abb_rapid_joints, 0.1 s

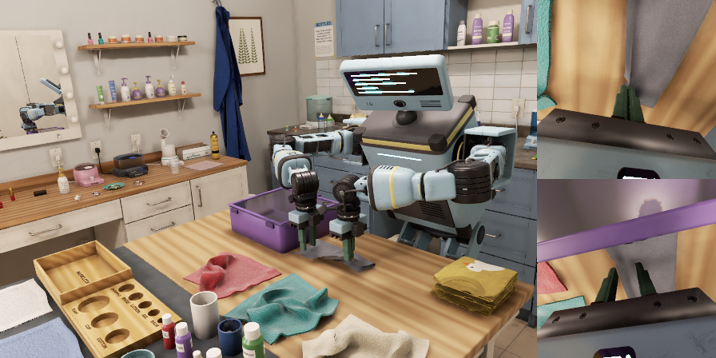R joints 124 23 -101 90 -86 81 -23, 535 -89 40, -1 0 -100, -100 0 1, 32. L joints 123 22 -98 92 92 -83 -20, 526 72 47, 1 0 -100, -100 0 -1, 2. Torso joints 367. Base. Camera 1397 818 619, -60 -75 -27, -77 64 -7
T_ROB_R: MoveAbsJ [123.8,23.0,-100.5,90.2,-85.9,81.5,-23.5], vmax, fine, tool0;
T_ROB_R: g_MoveTo 31.6;
T_ROB_L: MoveAbsJ [123.3,21.9,-98.3,92.1,92.4,-82.6,-20.2], vmax, fine, tool0;
T_ROB_L: g_MoveTo 1.7;
Set_torso [367.0];
Set_base [0.0,0.0,0.0];

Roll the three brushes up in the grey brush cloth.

T_ROB_R: MoveAbsJ [123.3,22.9,-100.8,89.9,-86.3,81.0,-23.5], vmax, fine, tool0;
T_ROB_L: g_MoveTo 0.2;
Set_base [0.0,-0.2,0.0];
